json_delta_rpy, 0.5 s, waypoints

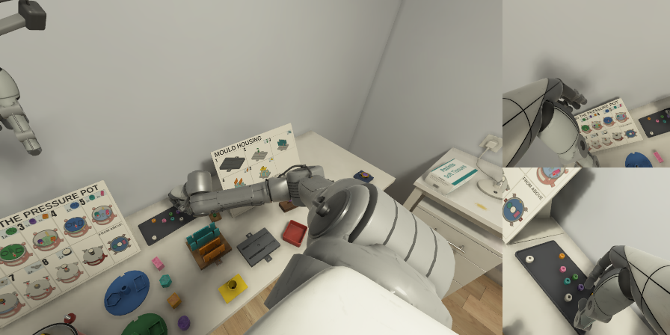R 668 -332 86, 4 0 -100, 99 11 4, 9, tips 17 33 122, 19 69 124, 7 47 80, -11 43 71. L 595 -82 604, 0 0 -100, -100 0 0, 104, tips 9 10 133, 25 -112 135, 6 -113 135, -11 -113 131. Base. Camera 109 -69 802, 46 -59 -66, -78 -62 0

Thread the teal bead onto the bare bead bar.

{"right": {"position": {"x": 53.6, "y": 24.4, "z": -52.6}, "rotation": {"roll": 0.1, "pitch": -0.6, "yaw": 3.7}, "grip": 0.09, "thumb": {"thumb_x": 0.5, "thumb_y": -0.2, "thumb_z": 0.0}, "middle": {"middle_x": 0.0, "middle_y": 0.0, "middle_z": 0.1}, "ring": {"ring_x": 0.0, "ring_y": 0.4, "ring_z": 0.3}}, "base": {"forward": 0.1, "left": 0.0, "turn_left": 0.0}}
